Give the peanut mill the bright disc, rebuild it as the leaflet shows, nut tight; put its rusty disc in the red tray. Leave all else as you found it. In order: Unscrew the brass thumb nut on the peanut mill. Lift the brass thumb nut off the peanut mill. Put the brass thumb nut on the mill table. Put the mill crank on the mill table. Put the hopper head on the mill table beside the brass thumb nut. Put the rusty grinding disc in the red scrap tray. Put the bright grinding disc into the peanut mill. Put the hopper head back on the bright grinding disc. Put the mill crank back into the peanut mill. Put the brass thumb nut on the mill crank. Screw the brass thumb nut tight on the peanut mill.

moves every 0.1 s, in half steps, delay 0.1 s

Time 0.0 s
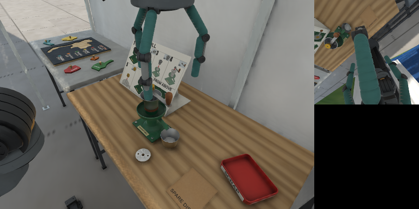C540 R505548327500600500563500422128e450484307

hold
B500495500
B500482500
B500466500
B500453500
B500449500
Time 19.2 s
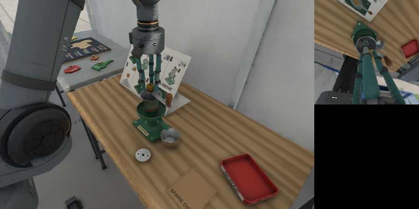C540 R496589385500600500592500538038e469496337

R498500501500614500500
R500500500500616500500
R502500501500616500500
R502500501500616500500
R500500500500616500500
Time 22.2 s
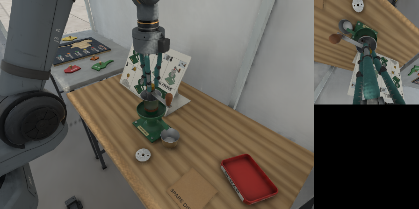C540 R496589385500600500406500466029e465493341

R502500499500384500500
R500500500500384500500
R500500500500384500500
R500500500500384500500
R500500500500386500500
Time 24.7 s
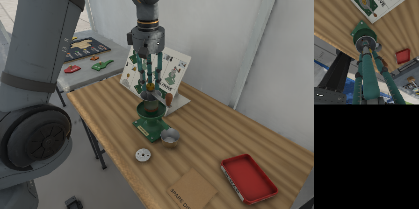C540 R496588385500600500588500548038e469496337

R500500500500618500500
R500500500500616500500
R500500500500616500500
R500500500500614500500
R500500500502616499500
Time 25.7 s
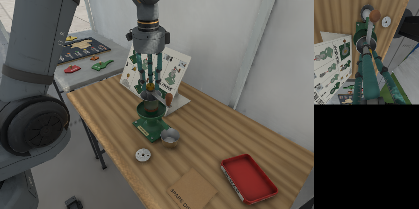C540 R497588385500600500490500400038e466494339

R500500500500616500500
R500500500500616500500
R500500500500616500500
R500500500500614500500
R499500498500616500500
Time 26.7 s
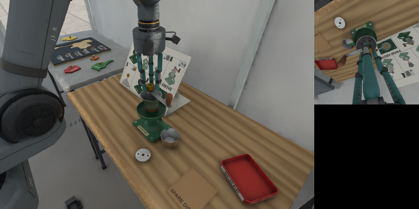C540 R497588385500600501415499553038e463493342

R502498499498426499500
R502498499499396498500
R502498499502386499500
R504498499500382500492
R504498499500380500500
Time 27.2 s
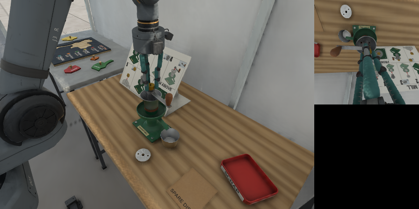C540 R496588385500600500400500500029e464493342

R504498499502382499500
R504498499501382498500
R502498499499382498500
R502498499500384500500
R502498499500384500500
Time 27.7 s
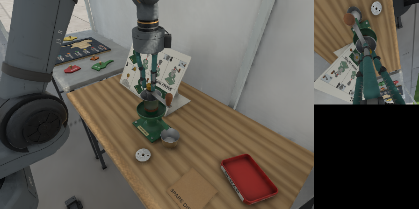C540 R496588385500600500445500416029e466494340

R502498499502382499500
R502498499502382499500
R502498499500382500500
R502498499500384500500
R502498499502386499500
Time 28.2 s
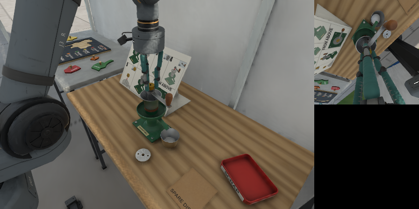C540 R496588385500600500558500418029e467494339

R500498500502386499500
R500498500501382498500
R500498500501384498500
R500498500500384500500
R500498500500384500500
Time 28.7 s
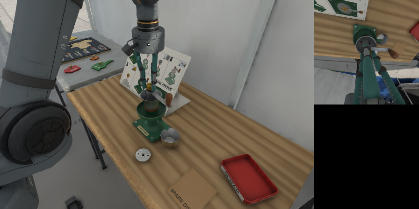C540 R496588385500600500599500512029e468495337

R500498500500384500500
R500498500500386500500
R499498498502388499500
R499500498500398500500
R499498498500436500500
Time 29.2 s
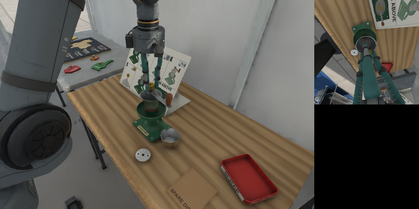C540 R496588385500600500537500593029e469496336

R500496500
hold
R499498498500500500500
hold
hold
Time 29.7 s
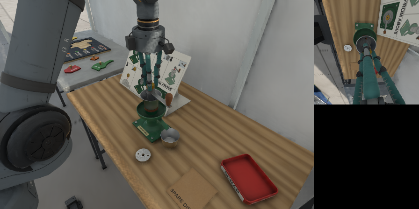C540 R496587385500600500509500600029e469496336

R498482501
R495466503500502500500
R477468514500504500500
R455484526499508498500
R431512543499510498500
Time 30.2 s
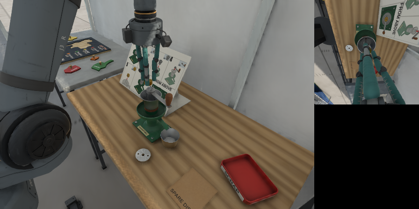C540 R493582387500600501512499599031e467495336

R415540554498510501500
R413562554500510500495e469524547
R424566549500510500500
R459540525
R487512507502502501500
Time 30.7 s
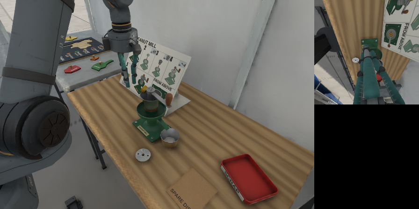C540 R473594400500600499521501598023e459499347

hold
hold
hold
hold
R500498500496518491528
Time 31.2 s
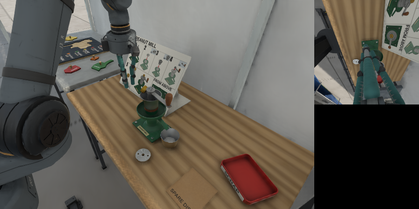C540 R473595400500600500521500598023e458499347

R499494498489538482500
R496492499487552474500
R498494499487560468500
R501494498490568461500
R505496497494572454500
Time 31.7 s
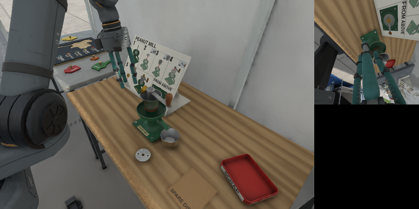C540 R473593399518598487559500581051e452500354

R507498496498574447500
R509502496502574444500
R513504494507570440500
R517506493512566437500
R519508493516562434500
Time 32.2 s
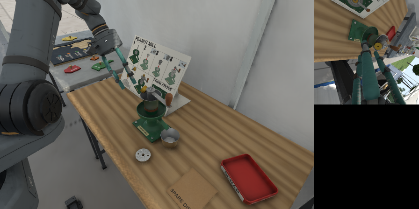C540 R475593398547581466588461527051e440508368

R518510491517556433500
R519510493520546437500
R521508492522538442500
R518506491520532449500
R516506492516524459500
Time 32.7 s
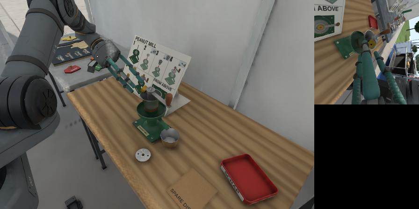C540 R480595396566557452558420484051e432523381

R510504497510512475500
hold
hold
hold
R509504494
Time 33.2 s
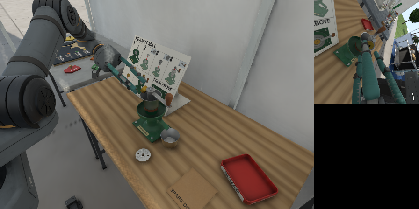C540 R482596395571547448538412472051e431529385

R518506489e518504489
R523510486
R521510486
R516510490
R509506494
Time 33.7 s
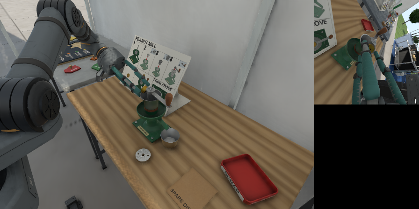C540 R487598392572547448538412472051e434529383

R505504495
hold
hold
R501500502500500500473
hold
R500500500
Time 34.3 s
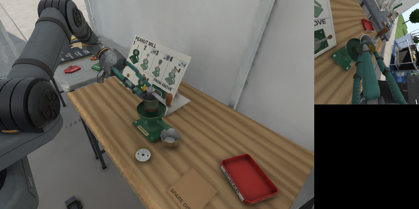C540 R488598392571547448538412472051e435530382

hold
hold
hold
hold
hold
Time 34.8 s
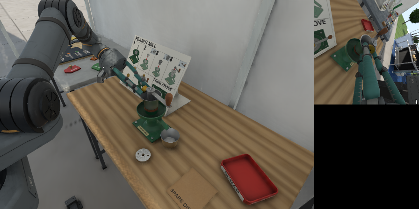C540 R488598392571547448538412472035e435530382

hold
hold
hold
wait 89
R489488507501500502500
R477478516505502505500
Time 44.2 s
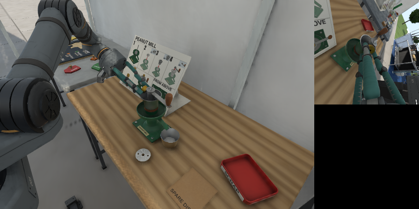C540 R488598391571547448538412472034e435530382

R454478531517506516500
R436492540527510530500
R422518550538510542500
R420544550543512546500
R427566546547514552500
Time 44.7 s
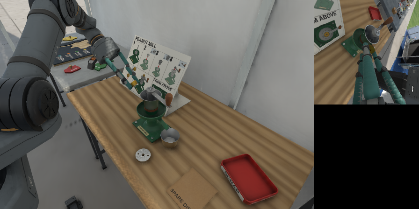C540 R477596399560565453549424458034e434522380

R436578540550516555500
R449586532550516555500
R459592525547514552500
R470600518538512542500
R479602514529510532500e546546463
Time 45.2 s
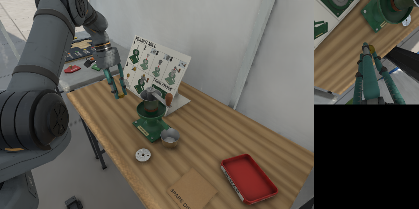C540 R459618410514598487565481427034e447521367

R487594507517506518500
R496578501
R500554500
R500534500
R501516498
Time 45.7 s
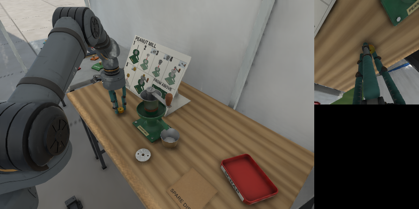C540 R455640413500600500563500422034e452532364

R501506498
hold
hold
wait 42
R499502498500500500514
R499500498
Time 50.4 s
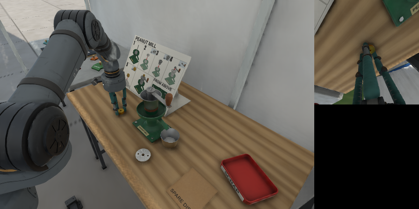C540 R455641413500600500563500422034e453533365

hold
R502496499
R502480499
R502458499
R505428497
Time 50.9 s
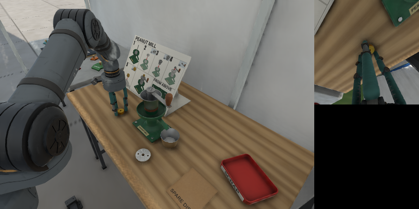C540 R456640412500600501563500422048e453532364

R512406491498500501505
R525394485
R536392478
R544394472
R551400466
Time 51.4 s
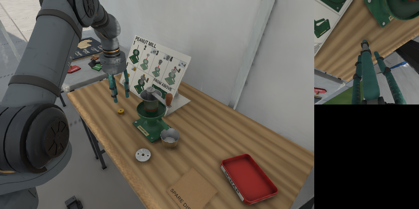C540 R460615409500600501563501422053e455516356

R558404462
R565410458
R573418454
R580426450e533476454
R583442447
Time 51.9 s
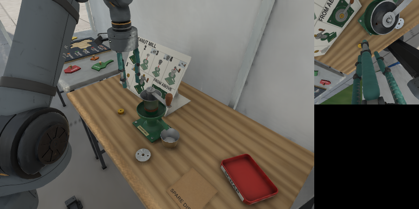C540 R476590399500600501563501422053e462502343

R581462447
R567494457
R551524468
R528546482
R513554493
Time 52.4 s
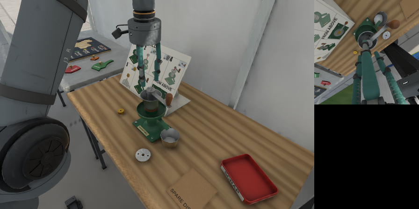C540 R494584387499600500563501422053e470500334

R502542499
R502528499501500498464
R500512500
R499504498500500500500
hold
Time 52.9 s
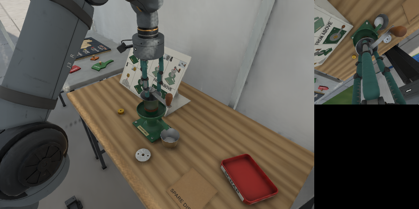C540 R496593386500600500563500422046e472503335

hold
hold
hold
hold
hold
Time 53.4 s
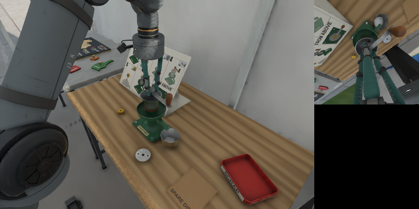C540 R496593385500600500563500422030e472503335

hold
R499484502
R498466501
R494450500
R484448500
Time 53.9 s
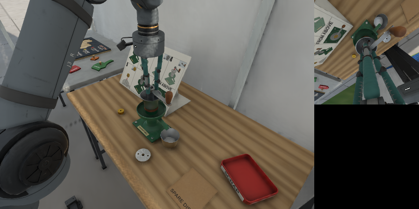C540 R496590386500600500563500422029e472502334

R457462501
R426486501
R401520501
R395546501
R401570499e462512504
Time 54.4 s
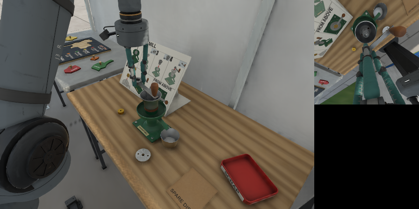C540 R481584386500600500563500422029e464497332

R413586500501502502500
R429600498
R442606501
R457616501
R469618500
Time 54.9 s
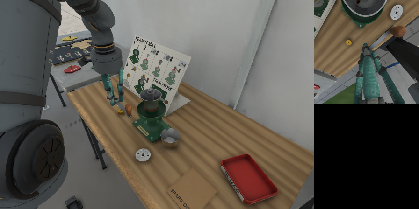C540 R459608386500600500562500422029e455503337

R481614499
R489604499
R496582499500502500500e500556525
R501554502
R502534499
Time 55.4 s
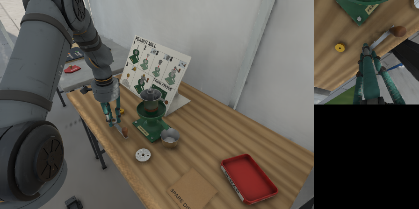C540 R454637386500600499562500421029e452519348

R502524499
R502514499
R502506501
hold
hold
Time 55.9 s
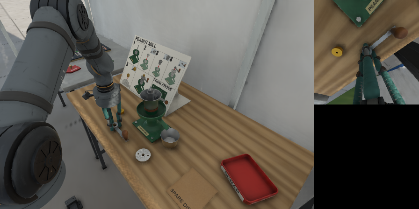C540 R454642386500600499562500421029e452523349

R502504501502500499517
R502500501
hold
R500498500
R499480498
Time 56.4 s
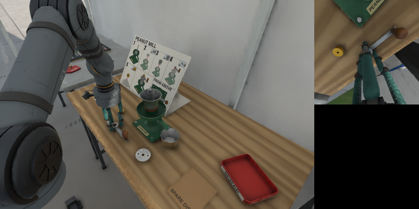C540 R454642387500600500562500421042e452523349

R502456499
R506426500
R514402498498500501492
R529390501
R543392499
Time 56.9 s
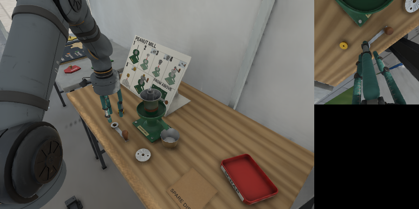C540 R456624386500600500562500421044e453512344

R556396500
R564396500
R568398500
R570402500
R576404498
